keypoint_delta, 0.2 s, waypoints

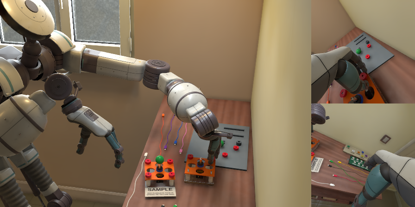R -170 741 1108, 0 100 0, 92 0 -40, 119, tips 21 -14 152, 30 130 154, 6 130 155. L 246 988 1466, 0 100 0, -32 0 -95, 26, tips 21 -35 153, 33 -80 155, 9 -82 154. Base. Camera 1059, 0 45 89, 100 -1 0

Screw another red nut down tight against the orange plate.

R500500500499499501499499501 L500499501504500504495500497t501497500i500501500m500502500 B500500500
